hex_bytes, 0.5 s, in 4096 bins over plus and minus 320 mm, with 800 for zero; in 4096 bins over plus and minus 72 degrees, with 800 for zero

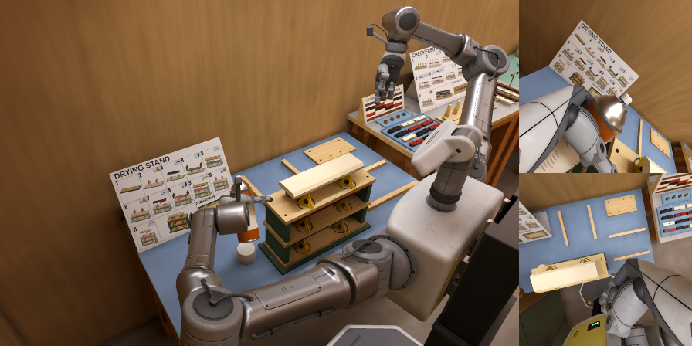R 356 560 1056, -26 57 -78, 14 82 55, 0, tips 22 47 87, 18 52 135, 7 47 81, -11 44 71. L -37 790 884, 59 38 71, 80 -42 -44, 64, tips 7 25 127, 21 -53 122, 4 -58 120, -13 -58 120. Base. Camera 1085, 0 62 78, 100 1 0

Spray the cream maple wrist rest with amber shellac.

800800800800800800FFF8008008008008008008008008008008008008108378007B97F97C7875800800800800800800800800800800800800800800800
